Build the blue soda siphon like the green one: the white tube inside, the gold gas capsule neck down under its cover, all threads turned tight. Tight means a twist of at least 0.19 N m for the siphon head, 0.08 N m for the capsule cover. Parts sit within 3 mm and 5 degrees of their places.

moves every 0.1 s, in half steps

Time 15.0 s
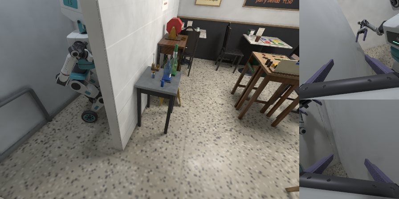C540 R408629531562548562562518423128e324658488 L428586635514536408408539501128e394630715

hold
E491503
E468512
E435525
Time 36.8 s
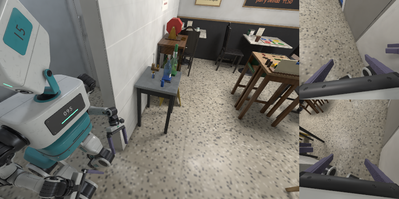C540 R437721311551581527487539409128e333685313 L458721370523582447453462420128e375685433

E528498
E554497
E583496
E609494
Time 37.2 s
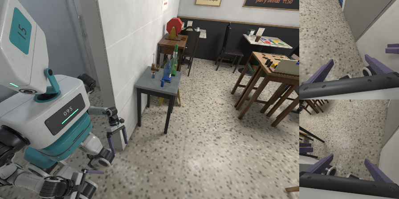C540 R438721311551581527487539409128e333685313 L458721370523582447453462420128e375685433

E632493
E650492
E663492
E668491
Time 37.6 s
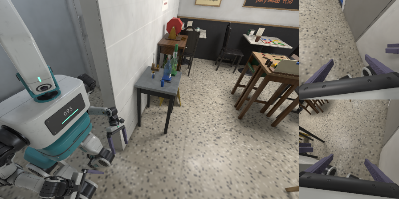C540 R438721311551581527487539409128e333685313 L458721370523582447453462420128e375685433

E668491
E661492
E648492
E629493
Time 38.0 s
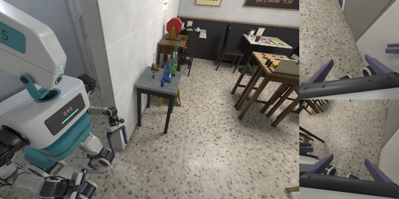C540 R438721311551581527487539409128e333685313 L458721370523582447453462420128e375685433

E605495
E577496
E547498
hold
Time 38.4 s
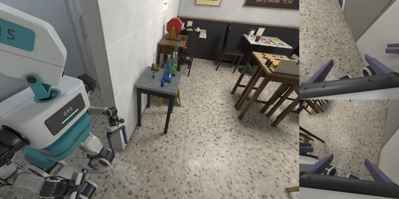C540 R438721311551581527487539409128e333685313 L458721370523582447453462420128e375685433

hold
hold
hold
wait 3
R500496500 L500496500
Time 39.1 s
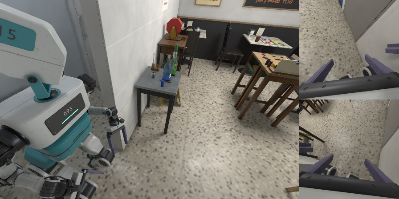C540 R438721311551581527487539409128e333685313 L458721370523582447453462420128e375685433

R500486500e500486500 L500486500e500486500
R500474500e500472500 L500474500e500472500
R500464500e500462500 L500464500e500462500
R500458500e501460498 L500458500e502460501
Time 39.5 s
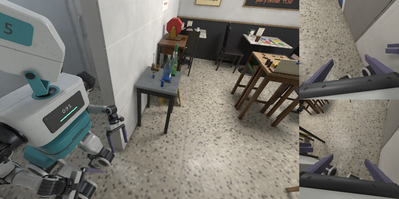C540 R437715311551581527487539409128e333680313 L458716370523582447453462420128e375680433

R500448500e503460497 L500448500e504460500
R500452500e503460499 L500452500e503460499
R500460500e500460500 L500458500e500460500
R500462500e500460500 L500462500e500460500
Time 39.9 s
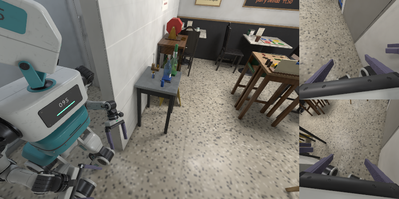C540 R437705311551581527487539409128e334671313 L458705370523582447453462420128e376671433

R500460500e500460500 L500460500e500460500
R500458500e500460500 L500458500e500460500
R500460500e500460500 L500460500e500460500
R500460500e500460500 L500462500e500460500
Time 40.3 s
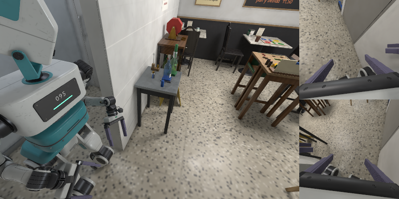C540 R437696311551581527487539409128e334662313 L458696370523582447453462420128e376662433

R500464500e500460500 L500464500e500460500
R500462500e500460500 L500462500e500460500
R500462500e500460500 L500460500e500460500
R500462500e500460500 L500462500e500460500
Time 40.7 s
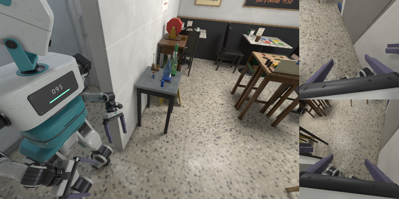C540 R437687311551581527487539409128e334654313 L458687370523582447453462420128e376654433

R500460500e500460500 L500462500e500460500
R500460500e500460500 L500462500e500460500
R500460500e500460500 L500458500e500460500
R500462500e500460500 L500460500e500460500
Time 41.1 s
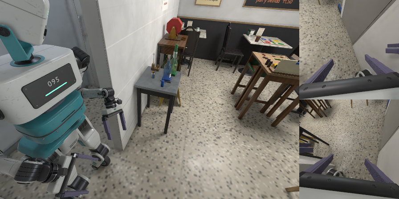C540 R437678311551581527487539409128e334645313 L458679370523582447453462420128e376645433

R500466500e499460502 L500466500e498460499
R500476500e497460503 L500478500e496462500
R500488500e497476501 L500488500e497476501
L500496500
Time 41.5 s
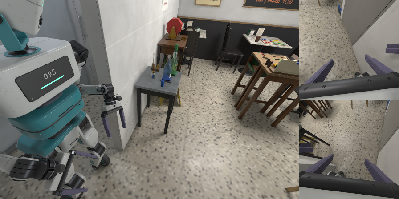C540 R438673311551581527487539409128e333637313 L458673370523582447453462420128e375637433

R500500500
hold
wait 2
B501500501
B505500503
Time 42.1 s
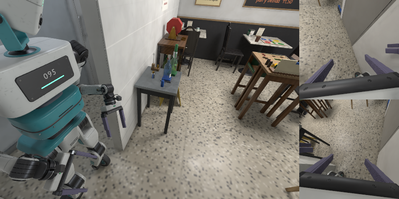C540 R438673311551581527487539409128e333637313 L458673370523582447453462420128e375637433

B510500505
B515500508
B520500512
B526500515
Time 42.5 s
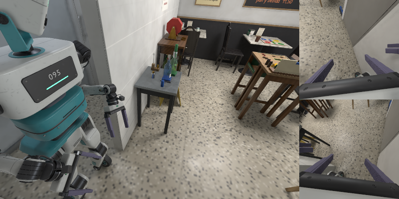C540 R445673310551581528490539408128e340637310 L464673370525582448455462419128e379637431

B530501517
B535501520
B539501522
B543501524
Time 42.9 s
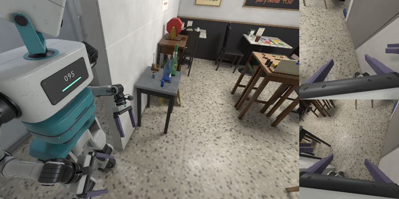C540 R462673310549581531495539408128e358637303 L478673371528582449460462417128e390637427

B547501527
B551501530
B555502531
B558502533
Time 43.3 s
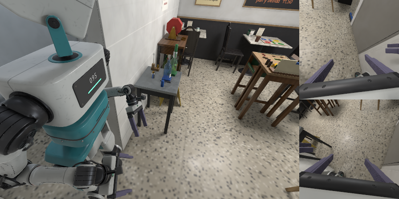C540 R488673311546581536503539408128e385637296 L498673374532582452467462413128e406637421

B560502535
B563502536
B566502537
R502500501 B568502539
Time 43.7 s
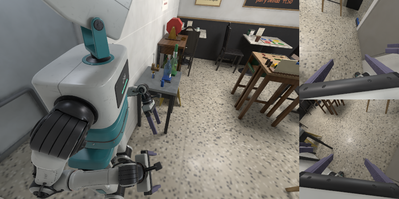C540 R520673316542581541513539409128e420637289 L524673379537582456477462410128e426637416

B570503540
B571503541
B572503541
B573503542
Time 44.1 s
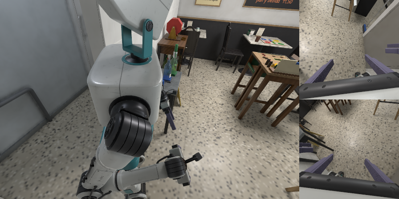C540 R556673327536581545525539411128e459637287 L551673389543582461489462408128e450637414

B574503542
B573503542
B573502542
B572502541
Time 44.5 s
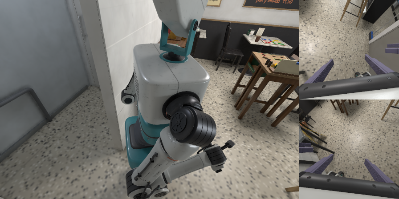C540 R591673341530581550536539415128e500637290 L578673403547582467501462408128e474637414

B571503541
B570503540
B568503539
B566502538
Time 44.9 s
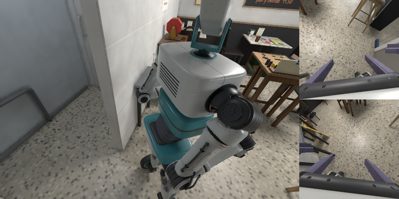C540 R622673360523581553546539420128e539637297 L602673419551582473512462408128e497637418

B564502537
B561502535
B558502533
B555501531
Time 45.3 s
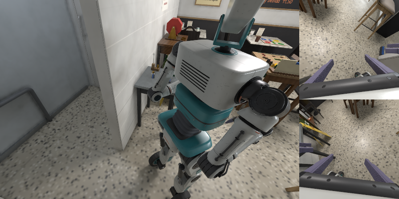C540 R648673379517581555555539426128e572637308 L621673436554582478522462410128e517637423

B552501529
B548501527
B544501525
B539501523
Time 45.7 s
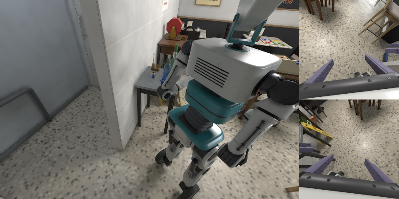C540 R666673396513582557561539431128e596637318 L635673450555582483530462412128e533637428

B535501520
B530501518
R499500498 L500500500 B526500515
B521500512
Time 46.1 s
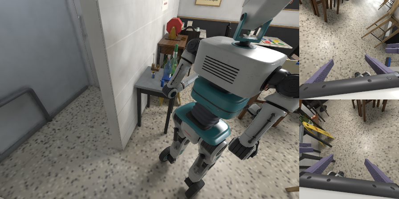C540 R677673408510581557565539434128e612637326 L642673460556582486534462414128e542637433

B516500509
B511500506
B506500503
B503500501
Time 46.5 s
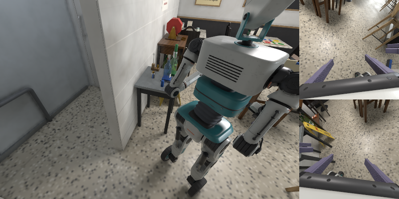C540 R681673412508581557566539436128e618637329 L646673464556582487536462415128e546637435

B506500500
B514500500
B523500500
B531500500
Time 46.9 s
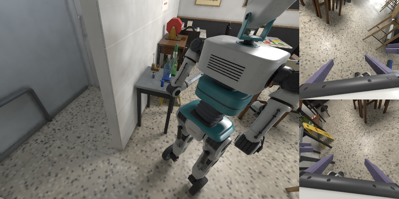C540 R684673414509581558566539436128e622637333 L649673466557581488536462415128e550637438

B538500500
B545500500
B550500499
B555500499
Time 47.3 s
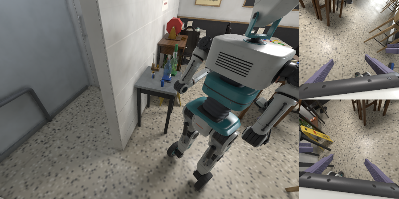C540 R701673426509581557566539436128e638637343 L666673478556582487536462415128e566637449

B560500500
B564500500
B566500499
B568500499
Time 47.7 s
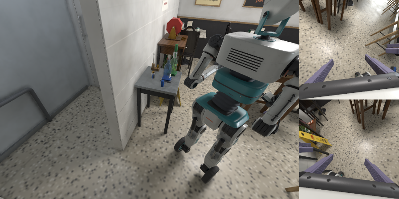C540 R725673442509581557566539435128e661637359 L689673494556582487536462415128e589637464

B569500500
B570500500
B569500499
B567500499
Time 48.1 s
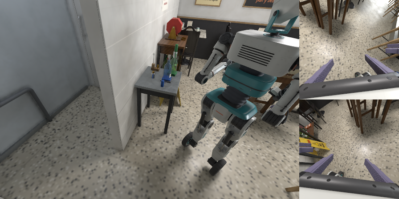C540 R750673459509581557566539435128e686637376 L715673511556582487536462415128e615637482

B564500500
B561500500
B557500499
B552500499
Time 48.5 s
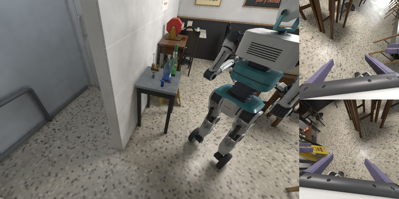C540 R773673474509581557566539435128e709637392 L737673526556582487536462415128e637638497

B546500500
B539500500
B532500500
B525500500
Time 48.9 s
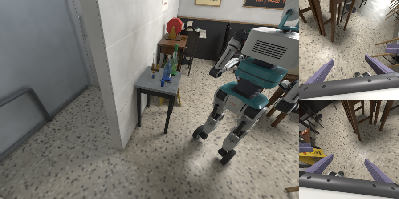C540 R788673484509581557566539435128e723637402 L752673537556582487536462415128e652638507

B518500500
B510500500
hold
B500500504
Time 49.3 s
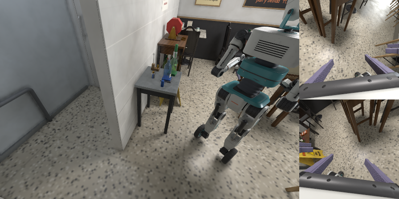C540 R792673487509581557566539435128e728637405 L757673539556582487536462415128e656638510

B501500509
B503500514
B505500519
B506500524
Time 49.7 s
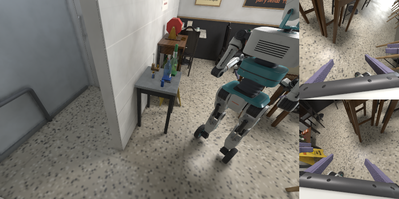C540 R792673491507581558568539438128e731637406 L754673542557582489539462416128e656637509

B506500529
R500500502 B507500534
B508500538
B509500542
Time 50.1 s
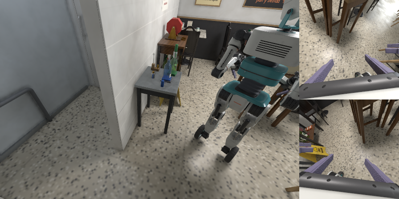C540 R792673501501581558574539445128e740637410 L750673547558582495547462421128e655637504

B510501547
L498500500 B511501551
B511501555
B512500558
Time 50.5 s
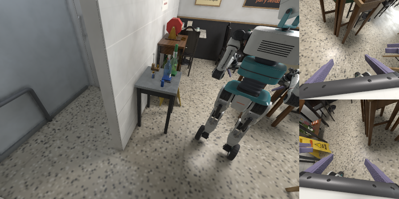C540 R790673516492581557582539457128e753637418 L741673555558582504559462429128e653637498

B513500562
B514501565
B514501568
B515501571
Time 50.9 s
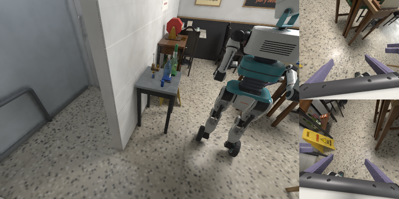C540 R784673534480581555589539474128e767637431 L728673563556582515572462442128e654637490

B515501574
B516501577
B516501579
B517502580
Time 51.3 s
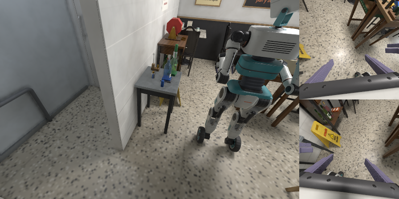C540 R772673554468581548592539496128e780637450 L711673569551582528584462460128e656637480

B517502581
B517501583
B517501584
B518501585
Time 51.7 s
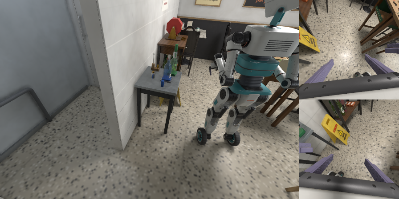C540 R755673572457581539590539519128e789637473 L692673571542582540591462483128e661637471

B518501585
R499500501 B518502585
B518502585
B518501585
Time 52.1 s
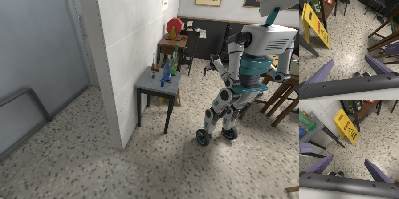C540 R733673585448581526582539542128e791638499 L672673568530581550592462507128e669637463

B517501584
L500500500 B517501582
B517501581
B517501579
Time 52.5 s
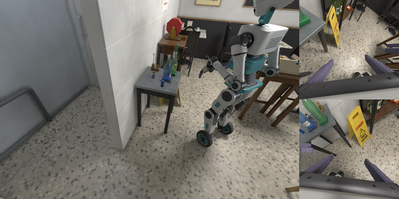C540 R712673591444581514571539559128e787638523 L657673561518581555588462528128e678637458

B516502577
B515502575
B515501573
B515500571
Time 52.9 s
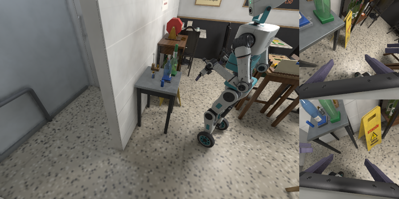C540 R686673592442582499553538576128e778638544 L641673548503581558578462550128e687637455

B514501567
B513501564
B513501560
R502500500 B512500557
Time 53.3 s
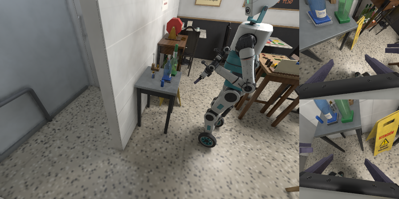C540 R667673589443581487537539585128e767638559 L632673537492581557566462564128e695637454

B511500553
B510501549
B509501545
B508500540
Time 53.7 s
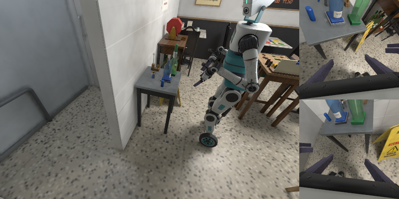C540 R653673583446581479523539589128e757637569 L626673526483582555556462574128e702637455

B508500536
B507500531
B506500527
B504500522
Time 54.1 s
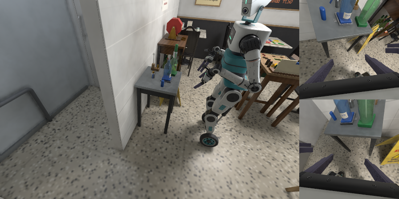C540 R645673579448581474514539591128e749637575 L623673520477582553548462579128e706637456

L499500502 B503500517
R502498501 L499500502 B502500512
B502500507
hold
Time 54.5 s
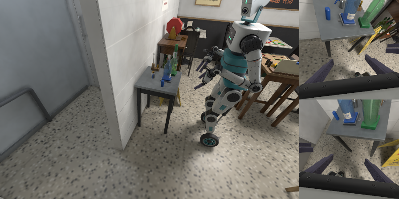C540 R642673577449581471510539592128e746637578 L622673517475582552545462581128e707637456

hold
hold
E496502
E477514
E446534
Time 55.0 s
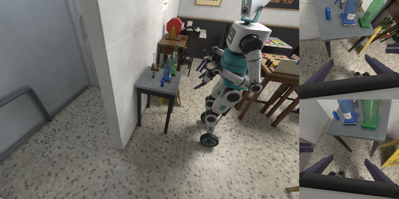C540 R642673577449581471510539592128e746637578 L622673517475582552545462581128e707638456

E412555
E388570
E380576
E389570
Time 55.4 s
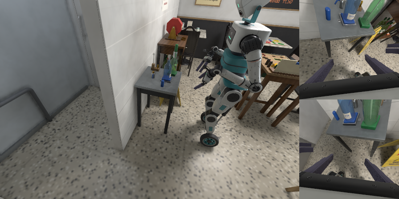C540 R642673577449581471510539592128e746637578 L622673517475582552545462581128e707638456

E415553
hold
hold
hold
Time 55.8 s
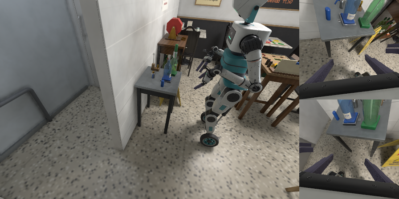C540 R642673577449581471510539592128e746637578 L622673517475582552545462581128e707638456

hold
hold
hold
hold
R494494506502500499460 L494494500499502503460
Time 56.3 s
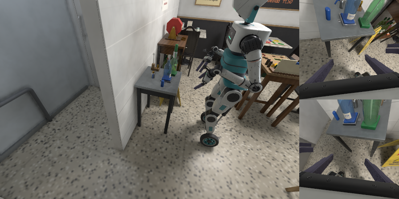C540 R642673577450582472510538592128e746637578 L622673517475582552545462581128e707638456

R488486514503498501460 L485484500499504503460
R475474527506496505460 L471470501497508505460
R464464539509494503500 L458456501495512510500
R453452551512490505500 L444442501494516514500
